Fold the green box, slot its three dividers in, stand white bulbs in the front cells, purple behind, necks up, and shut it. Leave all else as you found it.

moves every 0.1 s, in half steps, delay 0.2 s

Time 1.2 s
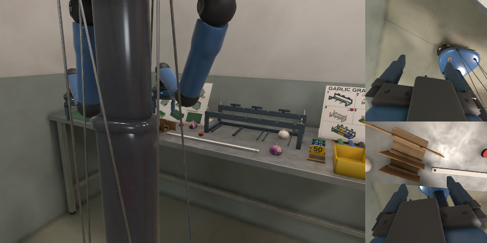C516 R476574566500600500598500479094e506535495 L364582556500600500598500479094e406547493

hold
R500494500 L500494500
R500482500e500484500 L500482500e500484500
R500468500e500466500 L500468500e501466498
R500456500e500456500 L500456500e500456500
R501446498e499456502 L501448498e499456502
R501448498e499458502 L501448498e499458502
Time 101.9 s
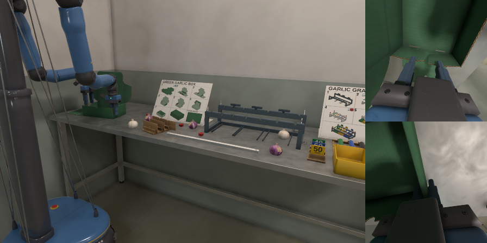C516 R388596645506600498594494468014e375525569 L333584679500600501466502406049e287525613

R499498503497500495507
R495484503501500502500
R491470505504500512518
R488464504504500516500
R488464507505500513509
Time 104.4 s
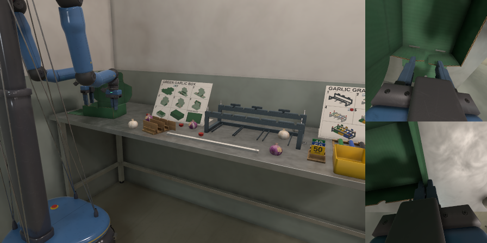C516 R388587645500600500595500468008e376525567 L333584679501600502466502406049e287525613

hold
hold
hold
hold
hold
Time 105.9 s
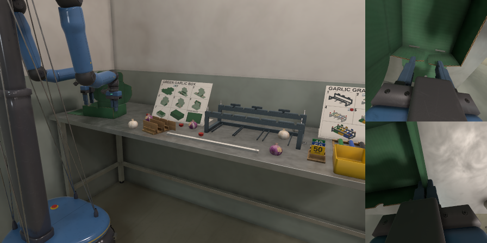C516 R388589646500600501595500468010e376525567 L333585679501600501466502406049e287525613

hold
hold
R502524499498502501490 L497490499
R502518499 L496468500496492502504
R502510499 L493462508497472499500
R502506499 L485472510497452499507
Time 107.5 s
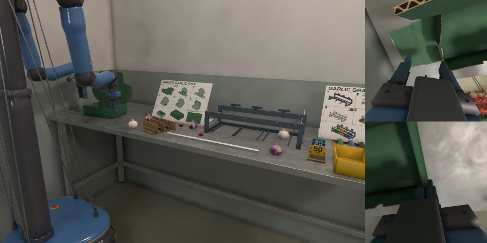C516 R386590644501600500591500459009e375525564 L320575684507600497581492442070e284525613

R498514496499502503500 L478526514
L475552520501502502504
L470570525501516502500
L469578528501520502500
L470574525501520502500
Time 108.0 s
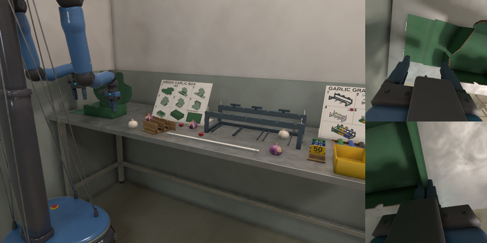C516 R386590644500600500591500458009e375525565 L314582688508600497592492461074e283525615

L475560522503516501500
L486536512503510501500
hold
hold
hold
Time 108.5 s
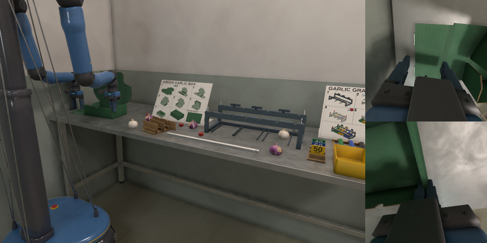C516 R386590643500600500591500458009e375525565 L307598693507600497586493449074e283525619

R496514497
hold
hold
L504502503
hold
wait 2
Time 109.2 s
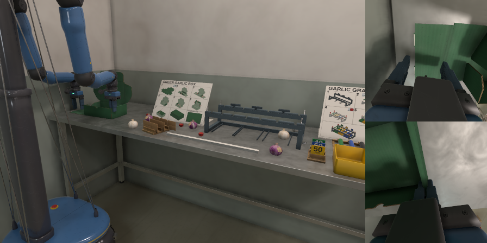C516 R386590643500600500591500458009e375525565 L308598693506600498586493449074e283525619

L505512502498500501500
L509524504
L508522503
L504514500
L510508497
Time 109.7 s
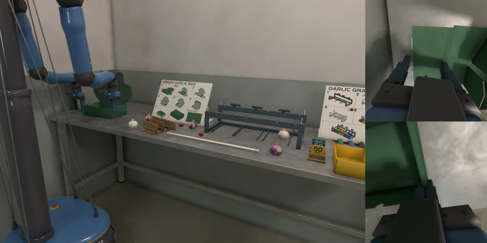C516 R386590644500600500591500458009e375525565 L309601693506600497586493449074e284524621

L517506493499502498500
L520506492
L519504492
L517504493503500494500
L514500493508502489500
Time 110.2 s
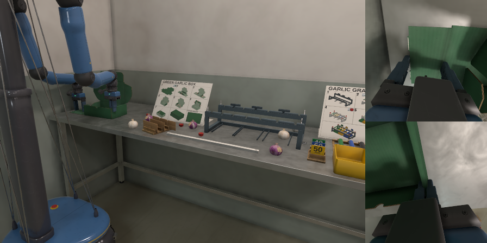C516 R386590643500600499591499458009e375525565 L311601693504600498586495449076e284524620

L513498491515502485500
R496514500501498502500 L514498493518498483500
L515496494517490482500
L514496497513482482500
L513498500504476486500
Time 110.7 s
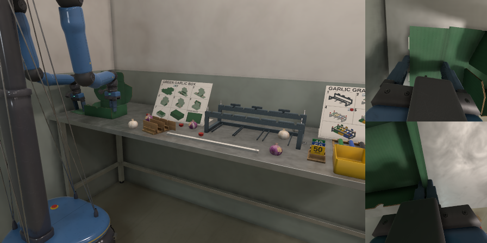C516 R387590643500600499590499457009e375525565 L312600693513598514588495452076e281526610

L512496501496474488500
L513492500494482492500
L514490497494492494500
L515484494
R494514501 L518480491
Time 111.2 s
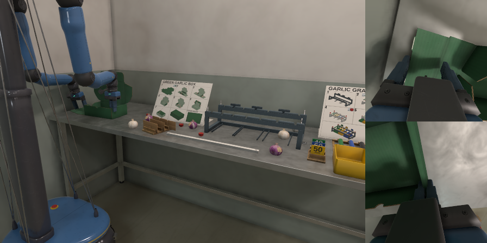C516 R387590643500600499590499457009e375525565 L313598694516597519594490468076e280526608

L519480488
L520480487495504496500
L521482484492508497500
L525486482489510501500
L526494482489512501500
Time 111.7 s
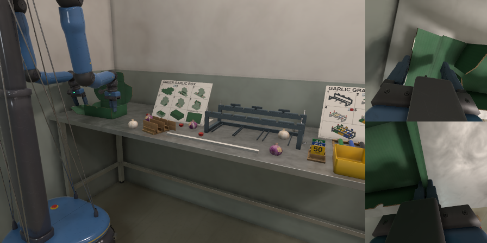C516 R387589643501600499590499457009e375525565 L315591693517597517593490465075e280526608

L527498483494512501481
L519496488499510503500
L511494494502506504462
L504496498503502505500
L500498500502500508460
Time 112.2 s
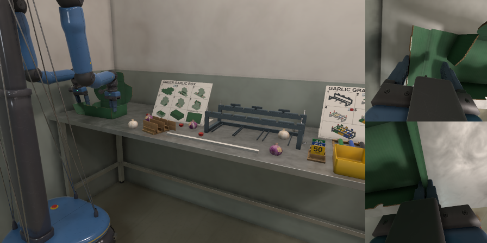C516 R387589643501600499591499457009e375525565 L320589690514598513590493457069e282526609

L495500503502498508466
L493500504503498505500
L495502503502500504500
hold
hold
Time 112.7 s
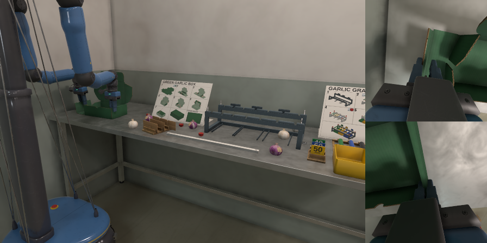C516 R387589643500600499591499458009e375525565 L319588690507598516591500458020e282526608

L501502502498500501480
hold
hold
hold
hold
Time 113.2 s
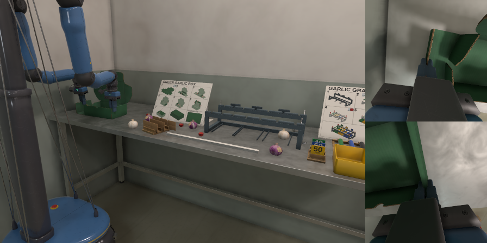C516 R386589643500600499591500458009e375525565 L319588690507599515590500457002e282526608

L499498503
L499494503502500504500
L501488502504500507500
L505482502505500509500
L509472500507500512500
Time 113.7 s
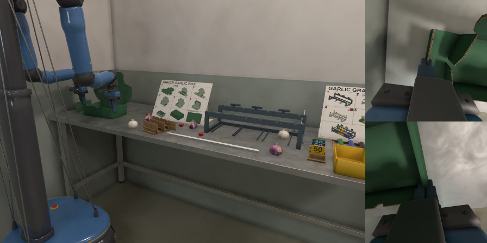C516 R386589643500600499591499458009e375525565 L319587689506599516591501458002e282526608

L514464497507500514500
L523460492508500516500
L530458489508500516500
L539460484508500516500
L545466483508500516500
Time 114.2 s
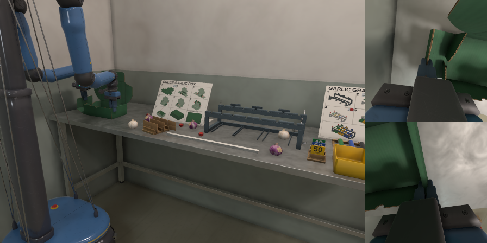C516 R386589643500600500591500458009e375525565 L324577687492597522589517458002e284526609

L547474482508500516500
L549480481508500516500
L546486480507500514500
L541492483507500512500
L532496488505500509500
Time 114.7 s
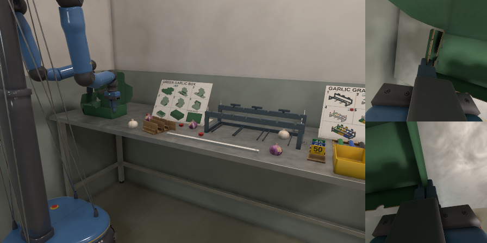C516 R386589643500600500591500458009e375525565 L336570682476592530585535460002e291525612

L521498493503500505500
L511500499
hold
hold
L503500501502500499538
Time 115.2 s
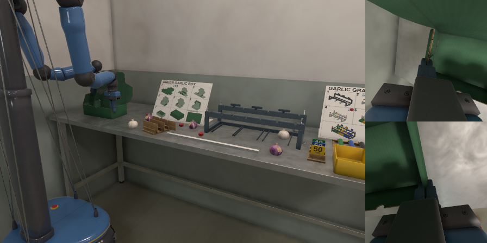C516 R386589643500600500591500458009e375525565 L341569680471590532583540461002e295524613

L503500501
hold
hold
L501502502499500498500
hold
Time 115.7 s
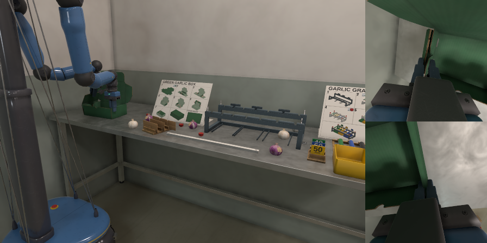C516 R386589643500600500591500458009e375525565 L341569680471590533583541461029e295524613

hold
hold
L489496506497500495500
L473490514493498483500
L457486521489496474500
L450482524485496472500
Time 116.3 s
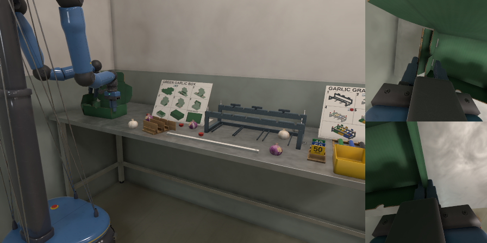C516 R386589643500600500591500458009e375525565 L339569680475592531584537461040e292525612

L441482529482498471508
L433482536482502471500
L426488544482502478515
L425498555483502489500
L435510557485502497518
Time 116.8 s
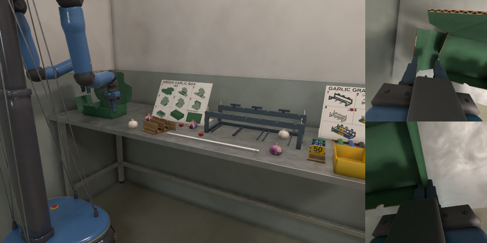C516 R386589643500600499591500458009e375525565 L323564688500599516591506458040e284526613

L447520550486500503500
L468536533489500506500
L490552515492500506500
L511556499492500502500
L530544489493500495500
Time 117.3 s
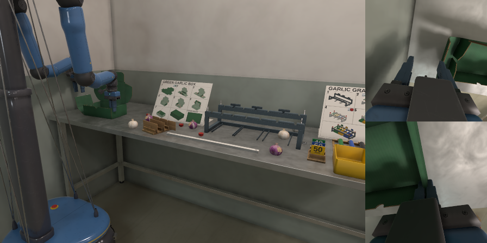C516 R386589643500600499591500458009e375525565 L309570700502600502590499457058e285523623

L543526482491500487500
L553510476489500479500
L560500473489500474500
L566496470488500473500
L562500472487500475500
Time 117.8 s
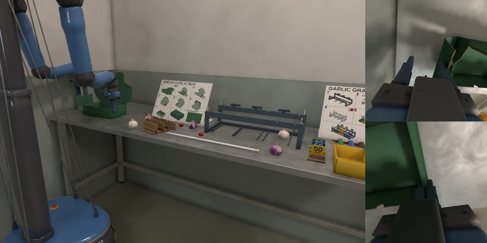C516 R386589643500600499591500458009e375525565 L319577696513599494590485458058e286523624

L558508474490500481500
L548520479493500488500
L535534486
L528536490500500500494
L528524490502500504500
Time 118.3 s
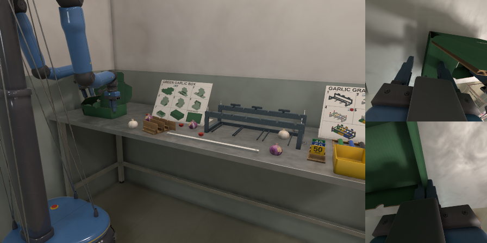C516 R386589643500600499591500458009e375525565 L334580688530594485585466460058e287523623

L529514487503500505489
L531510486505500509500
L526510489506500515485
L515510494510500524500
L506508499513500529497
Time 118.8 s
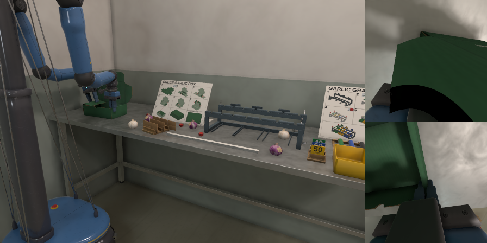C516 R386589643500600499591500458009e375525565 L342585685526596488587472459043e290523621

L503506501514500531500
L499504503511500526491
L496504505507500517500
L493504504502500508489
L491502505
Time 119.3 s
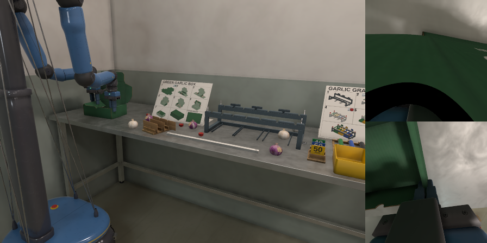C516 R386589643500600499591500458009e375525565 L342586685502600499591498458031e294523621

L493502504500500500490
L491502505
L493502504500500500493
L495502503498500501493
L496502505498500501493
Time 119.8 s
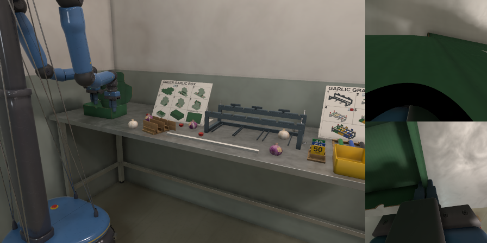C516 R386589643500600499591500458009e375525565 L340586685500600500591500458014e293523621

L496504505500500500493
L496508505501500502494
L496512505
L496516505
L496520505
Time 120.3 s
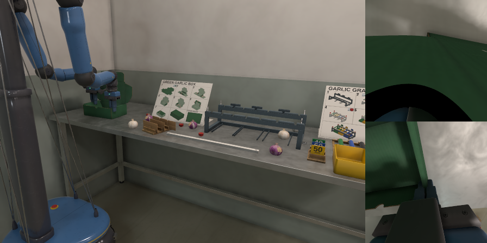C516 R386589643500600499591500458009e375525565 L340586685501600500591499458012e293523621

L496526505
L496530505
L496532505
hold
hold
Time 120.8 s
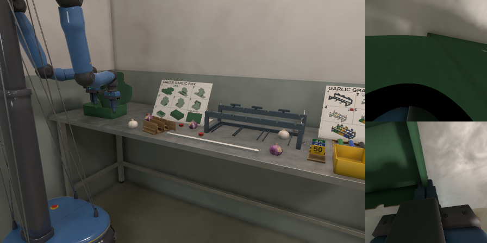C516 R386589643500600500591500458009e375525566 L340586685501600500591499458012e294522622

hold
hold
hold
L497516504
L499502503499500503510
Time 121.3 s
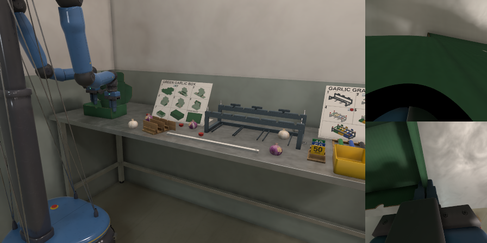C516 R386589643500600500591500458009e375525566 L340587685501600500591499458012e294523622

L499500503498500501508
L501498502500500500500
hold
L500502500498500501518
L508504498
